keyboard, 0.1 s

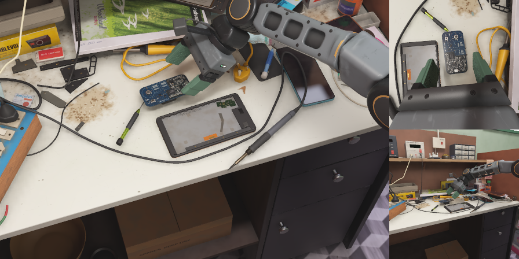R -25 912 759, -68 70 -20, -41 -13 90, 70. Camera 978, 0 83 56, 100 0 0

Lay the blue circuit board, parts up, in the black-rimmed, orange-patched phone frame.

> a4 f5 j1 x3
